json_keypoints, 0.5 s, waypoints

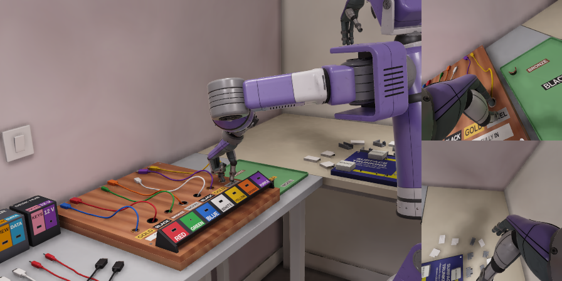R 562 -368 436, -44 18 -88, 83 -29 -47, 96, tips 15 -12 123, 21 106 124, 4 106 125, -13 107 122. L 485 277 56, -18 -9 -98, -88 -43 20, 6, tips 15 -33 124, 15 -65 127, 6 -44 74, -10 -41 65. Base. Camera -764 1141 645, 80 -52 -29, -55 -83 -5
{"right": {"points": [614.7, -389.6, 541.8, 513.8, -351.0, 463.8, 610.0, -385.1, 408.7], "thumb": [15.0, -12.1, 123.0], "index": [21.1, 105.7, 124.2], "middle": [4.0, 106.3, 125.3], "ring": [-12.5, 106.7, 121.6]}, "left": {"points": [506.6, 288.0, 173.2, 473.6, 271.7, 58.3, 496.6, 282.8, 53.0], "thumb": [15.0, -33.2, 124.1], "index": [14.9, -64.6, 126.9], "middle": [6.5, -43.9, 74.1], "ring": [-10.1, -40.6, 65.5]}, "base": [0.0, 0.0, 0.000]}

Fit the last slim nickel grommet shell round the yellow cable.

{"right": {"points": [614.4, -389.7, 542.1, 513.5, -351.1, 464.0, 609.7, -385.2, 409.0], "thumb": [14.9, -12.0, 123.1]}, "left": {"points": [522.4, 283.0, 188.6, 504.6, 274.5, 69.6, 526.9, 285.3, 68.0], "thumb": [15.3, -33.4, 124.5], "index": [15.0, -61.4, 125.4], "middle": [6.4, -43.9, 74.0], "ring": [-10.0, -40.0, 66.2]}, "base": [0.2, 0.1, 0.000]}
